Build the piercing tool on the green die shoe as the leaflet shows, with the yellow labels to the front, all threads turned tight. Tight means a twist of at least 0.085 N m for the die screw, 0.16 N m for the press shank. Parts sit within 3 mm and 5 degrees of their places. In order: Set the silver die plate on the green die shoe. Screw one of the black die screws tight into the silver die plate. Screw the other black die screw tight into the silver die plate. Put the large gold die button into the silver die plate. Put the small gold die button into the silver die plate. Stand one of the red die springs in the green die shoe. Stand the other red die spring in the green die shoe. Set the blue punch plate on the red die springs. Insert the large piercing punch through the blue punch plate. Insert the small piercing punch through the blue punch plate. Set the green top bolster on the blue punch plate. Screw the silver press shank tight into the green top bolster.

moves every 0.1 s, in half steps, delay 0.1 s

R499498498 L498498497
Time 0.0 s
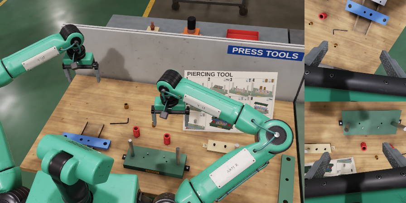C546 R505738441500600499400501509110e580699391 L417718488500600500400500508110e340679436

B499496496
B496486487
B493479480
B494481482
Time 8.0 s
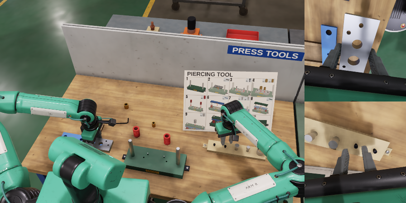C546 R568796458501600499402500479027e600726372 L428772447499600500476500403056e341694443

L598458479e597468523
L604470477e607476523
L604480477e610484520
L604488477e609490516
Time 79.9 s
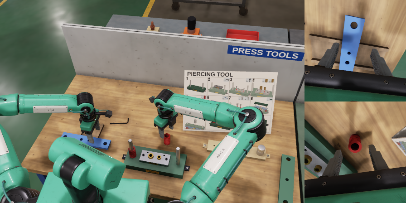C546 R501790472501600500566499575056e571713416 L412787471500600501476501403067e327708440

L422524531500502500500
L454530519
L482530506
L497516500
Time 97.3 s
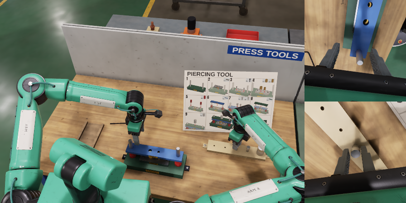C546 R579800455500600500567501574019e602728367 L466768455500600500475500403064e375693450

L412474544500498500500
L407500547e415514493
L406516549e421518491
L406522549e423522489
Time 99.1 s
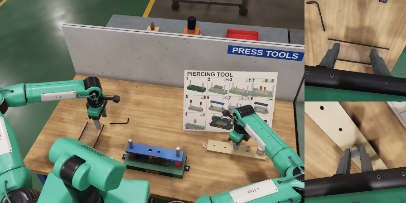C546 R579800455499600500567501574019e602728367 L426772476500600500476500403064e340700445

hold
R499478498
R494460499
R475450497
R448452492e496480508
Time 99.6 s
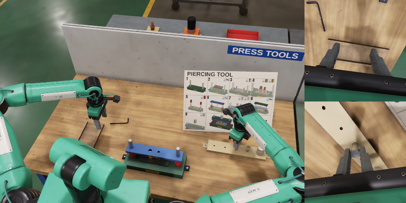C546 R577794455499600500567501574019e602726366 L427772476500600500476500403064e340700445

R421458491e492476522
R402462488e489476529
R395466486
R392464486
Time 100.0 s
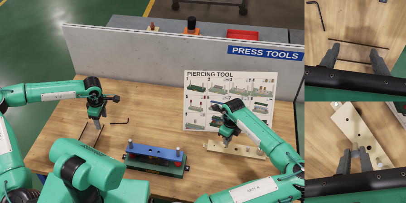C546 R559786453500600500567500574019e600722371 L426772477500600500476500403064e340700445

R393462487
R395462486
R395462486e472464552
R395462486e468460556
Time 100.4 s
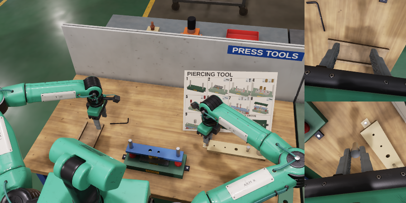C546 R536778451500600500567500574019e596716380 L426772477500600500476500403064e340700445

R395462486e465462558
R395462486e459462561
R395464486e453462563
R394468484e447464565
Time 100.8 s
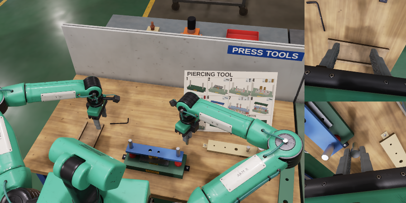C546 R517772449501600500567500574019e587707393 L426772476500600500476500403064e340700445

R392480486e441466567
R392492486e435472569
R395506486e430480570
R405520486e434490565
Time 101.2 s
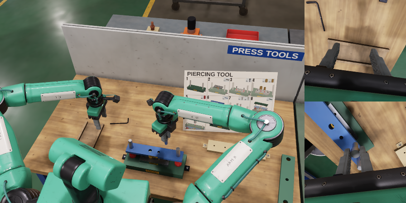C546 R491769446501600500567499574019e573700407 L426772477500600500476500403064e340700445

R433528489
R464528493
R488518494
hold
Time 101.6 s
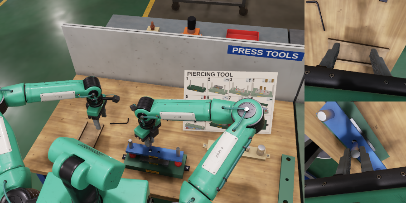C546 R482774445501600500567499574019e566701415 L426772477500600500476500403064e340700445

hold
R502498499500498500500
hold
hold
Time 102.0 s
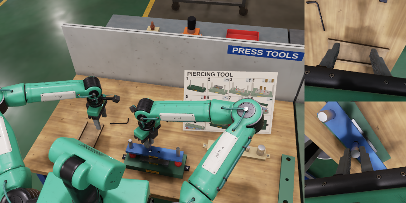C546 R482775445501600500567500575019e567701415 L426772477500600500476500403064e340700445

R499498498
hold
R500500497
R500504497499500498500
R500508497
R500510497
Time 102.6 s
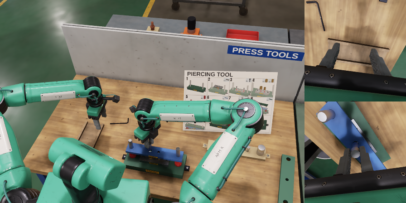C546 R482776445501600499566500575019e566702415 L426772477500600500476500403064e340700445

R500510497
R500508497
R500510497
R500510497
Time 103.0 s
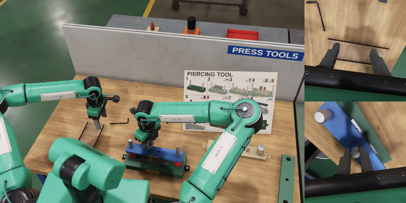C546 R482778445501600499566500575019e566703416 L426772477500600500476500403064e340700445

R500510497
R499508498
R499508498
R500510497
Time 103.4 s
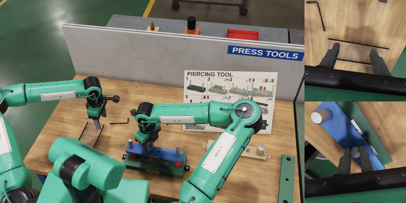C546 R482781445502600499566500575019e566704417 L426772477500600500476500403064e340700445

R500510497
R500508497
R499508498
R499508498
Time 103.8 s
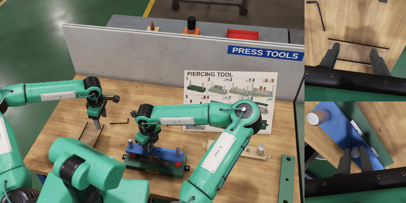C546 R482783445502600499567500575019e566705417 L426772477500600500476500403064e340700445

R500508497
R500510497
R500508497
hold
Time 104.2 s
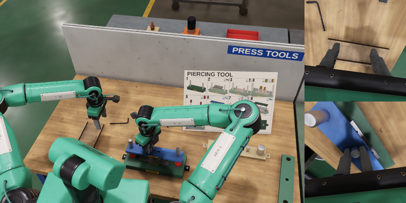C546 R482785445502600499567500575019e566706417 L426772477500600500476500403064e340700445

R500498497
hold
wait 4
R499498498500500500510
R499498498500500500509
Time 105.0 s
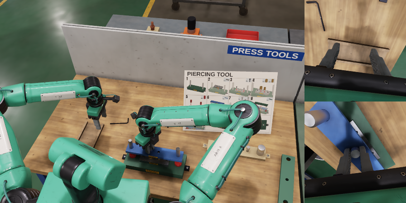C546 R482785445501600499567500575025e566706417 L426772477500600500476500403064e340700445

hold
hold
R503488498
R506468498
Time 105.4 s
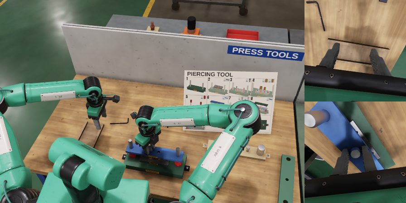C546 R482783445501600499566500575028e566706417 L426772477500600500476500403064e340700445

R526454500
R558452503
R586454506
R599460506e564502429
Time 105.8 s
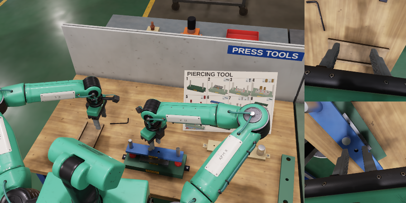C546 R496773446501600499566500575028e575705408 L426772476500600500476500403064e340700445

R603464508
R602472506
R603478508502500499503
R605484507
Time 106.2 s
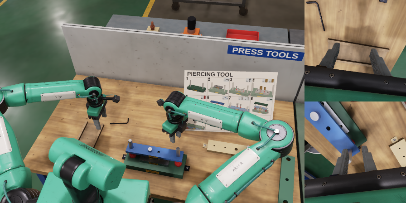C546 R515769447500600499566500575031e588708391 L426772477500600500476500403064e340700445

R606490506e539524436
R606496506e535520437
R605502507
R603510508
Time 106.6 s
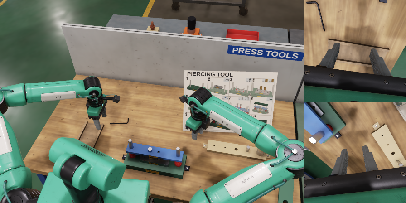C546 R538768448500600500566500575031e597714377 L426772476500600500476500403064e340700445

R602520506
R600530508
R599534506
R596536506e511520469
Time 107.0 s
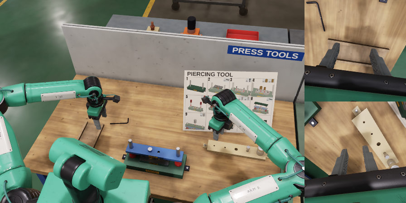C546 R563775450500600499566501575031e601721367 L426772477500600500476500403064e340700445

R596538506e509518473
R596538506e507518479
R593538505e504516489
R591538505e504516492
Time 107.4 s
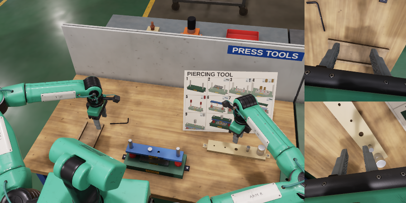C546 R581783451499600499566501575031e603725361 L426772476500600500476500403064e340700445

R568538502e502512499
R534538501e500506503
R510528500
hold
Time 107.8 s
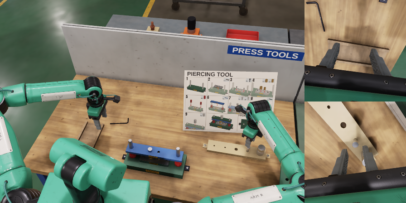C546 R591791452500600500566501575031e603727360 L426772477500600500476500403064e340700445

hold
hold
hold
R496512498
R496524498
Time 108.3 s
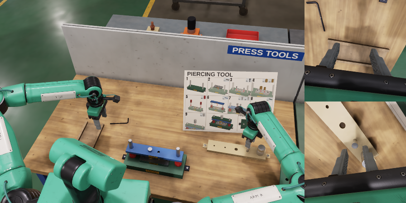C546 R591792452500600500566500575031e603727360 L426772476500600500476500403064e340700445

R497528500
R497526500
R496522498
R498518497
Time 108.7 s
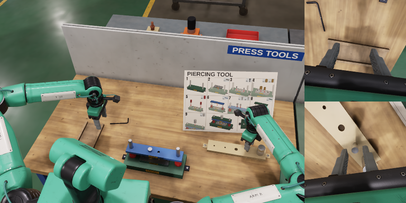C546 R591798452500600500566500575031e603729361 L426772477500600500476500403064e340700445

hold
R499500498
hold
R497498500500500500469
